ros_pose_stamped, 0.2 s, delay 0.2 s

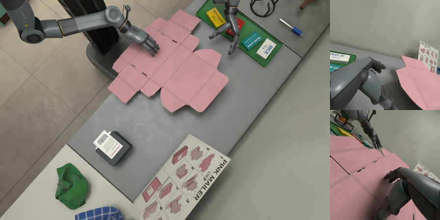R 399 6 10, 37 2 -93, 92 15 37, 96, tips 16 -14 121, 29 106 123, 6 107 125, -18 107 121. L 691 220 80, 0 -87 -50, -100 1 -1, 96, tips 17 13 122, 29 -106 123, 6 -106 125, -18 -107 121. Base. Camera 767 -300 1011, -8 11 -99, 77 64 1
right_pose: {position: {x: 0.3985, y: 0.0058, z: 0.0100}, orientation: {x: 0.640, y: 0.744, z: 0.132, w: 0.138}}
right_gripper: {position: 0.0960}
right_thumb: {thumb_x: 0.0164, thumb_y: -0.0138, thumb_z: 0.1215}
right_index: {index_x: 0.0291, index_y: 0.1061, index_z: 0.1232}
right_middle: {middle_x: 0.0056, middle_y: 0.1074, middle_z: 0.1245}
right_ring: {ring_x: -0.0180, ring_y: 0.1068, ring_z: 0.1211}
left_pose: {position: {x: 0.6913, y: 0.2201, z: 0.0804}, orientation: {x: 0.608, y: -0.617, z: 0.354, w: 0.352}}
left_gripper: {position: 0.0960}
left_thumb: {thumb_x: 0.0169, thumb_y: 0.0130, thumb_z: 0.1218}
left_index: {index_x: 0.0291, index_y: -0.1062, index_z: 0.1234}
left_middle: {middle_x: 0.0056, middle_y: -0.1064, middle_z: 0.1250}
left_ring: {ring_x: -0.0180, ring_y: -0.1070, ring_z: 0.1210}
base: {forward: 0.0000, left: 0.0000, turn_left: 0.000}

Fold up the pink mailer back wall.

right_pose: {position: {x: 0.3968, y: 0.0055, z: 0.0048}, orientation: {x: 0.619, y: 0.723, z: 0.207, w: 0.226}}
right_thumb: {thumb_x: 0.0168, thumb_y: -0.0127, thumb_z: 0.1219}
right_index: {index_x: 0.0290, index_y: 0.1063, index_z: 0.1231}
right_middle: {middle_x: 0.0056, middle_y: 0.1068, middle_z: 0.1246}
left_pose: {position: {x: 0.6914, y: 0.2200, z: 0.0801}, orientation: {x: 0.607, y: -0.617, z: 0.354, w: 0.352}}
left_thumb: {thumb_x: 0.0169, thumb_y: 0.0127, thumb_z: 0.1220}
left_index: {index_x: 0.0291, index_y: -0.1060, index_z: 0.1235}
left_middle: {middle_x: 0.0056, middle_y: -0.1066, middle_z: 0.1250}
base: {forward: -0.0001, left: 0.0000, turn_left: -0.001}
